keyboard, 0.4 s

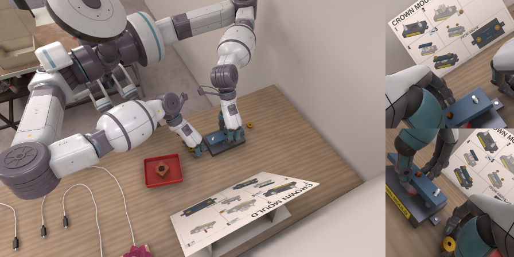R 6 833 432, 0 100 -1, 71 0 -71, 33, tips 21 32 153, 34 85 154, 9 84 155. L 156 783 479, -1 100 0, -43 0 90, 41, tips 21 -26 153, 34 -87 155, 9 -87 155. Base. Camera 854, 1 84 54, 100 -2 0

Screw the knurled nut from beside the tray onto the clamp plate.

R> f1 x12 thumb 0 4 0 index 0 -5 0 middle 0 -6 0 L> d6 r35 w5 z12 thumb 0 5 0 index 0 -8 0 middle 0 -8 0
